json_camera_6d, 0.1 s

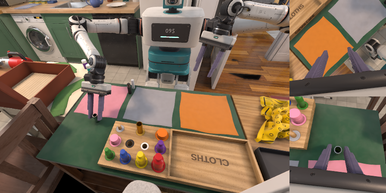R -241 98 648, -11 98 19, -97 -15 21, 39. L 277 -120 637, -20 84 50, -68 -49 55, 62. Base. Camera 553, -5 -71 -70
{"right": {"position": [-0.241, 0.098, 0.648], "rotation": [-0.232, 0.157, -0.960, -0.966, -0.153, 0.209], "gripper": 0.039}, "left": {"position": [0.277, -0.120, 0.637], "rotation": [-0.705, 0.229, -0.672, -0.680, -0.490, 0.546], "gripper": 0.062}, "base": [0.000, 0.000, 0.000]}

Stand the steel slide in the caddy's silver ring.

{"right": {"position": [-0.241, 0.098, 0.648], "rotation": [-0.232, 0.157, -0.960, -0.966, -0.153, 0.209], "gripper": 0.030}, "left": {"position": [0.277, -0.120, 0.637], "rotation": [-0.704, 0.229, -0.672, -0.680, -0.490, 0.546], "gripper": 0.062}, "base": [0.000, 0.000, 0.000]}
